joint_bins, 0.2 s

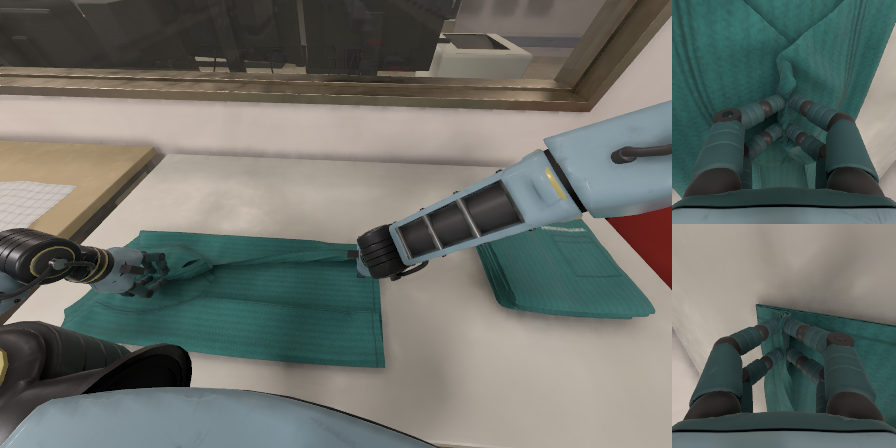R joints 129 -3 -134 117 -107 41 114, 427 21 28, 47 10 -88, -86 -18 -48, 0, tips 19 -10 129, 19 6 128, -19 8 129, -19 -7 128. L joints 90 141 -103 139 -104 62 12, 249 482 32, 33 7 -94, 92 19 34, 0, tips 19 10 129, 19 -6 127, -19 -8 129, -19 8 129. Torso joints 559. Base. Head 15 50. Camera 126 22 505, 62 17 -77, 26 -97 0

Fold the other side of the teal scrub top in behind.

125 130 129 122 148 126 107 40 128 117 131 128 143 133 128 143 133 128 113 133 126 120 129 124 131 135 131 39 128 139 132 128 112 133 128 112 134 128 144 134 131 128 128 128 128 128
